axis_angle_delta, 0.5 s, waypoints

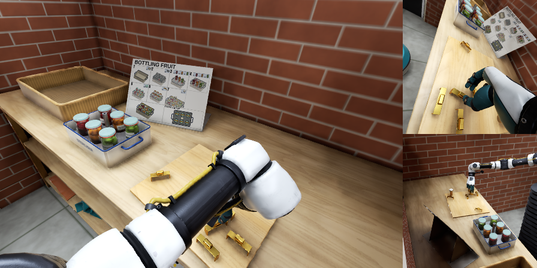R 390 -606 79, 0 0 -100, 72 69 0, 19, tips 15 31 124, 23 64 125, 6 65 125, -10 40 66, -21 40 59. Base. Camera 86 -627 525, 80 20 -56, 27 -96 4

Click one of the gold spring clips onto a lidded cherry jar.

position: 0.2 0.0 -2.9; rotation: 0.67 -0.42 0.62 0.1; gripper: 2.0; thumb: 0.0 -0.1 0.1; index: 0.0 0.0 0.0; middle: 0.0 -0.1 0.1; ring: 0.0 0.0 0.1; little: 0.0 0.0 -0.1
